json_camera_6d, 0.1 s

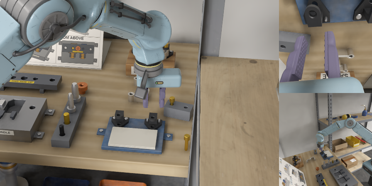R 21 23 1150, 0 84 54, -100 1 -2, 28. Camera 719, 1 -84 -55
{"arm": {"position": [0.021, 0.023, 1.150], "rotation": [0.026, 0.544, -0.838, -1.000, 0.014, -0.022], "gripper": 0.028}}

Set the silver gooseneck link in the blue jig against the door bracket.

{"arm": {"position": [0.019, 0.005, 1.173], "rotation": [0.374, 0.507, -0.776, -0.927, 0.205, -0.313], "gripper": 0.028}}
